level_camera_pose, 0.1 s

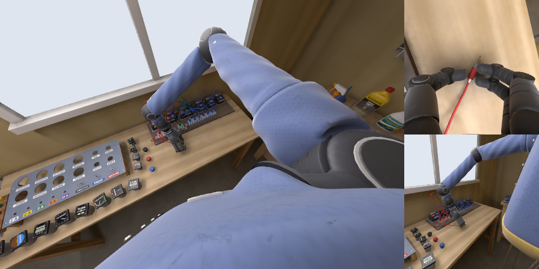R -137 855 461, 37 92 -8, 13 -14 -98, 16, tips 0 -20 158, 15 19 160, -15 18 160. Base. Head -24 57. Camera 869, 0 84 55, 100 0 0
R466714365537592492513486402016t500500500i500500500m500500500 B500500500 E500500

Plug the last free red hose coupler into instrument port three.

R466715365537593492513486402016t500501500m500501500 E501500
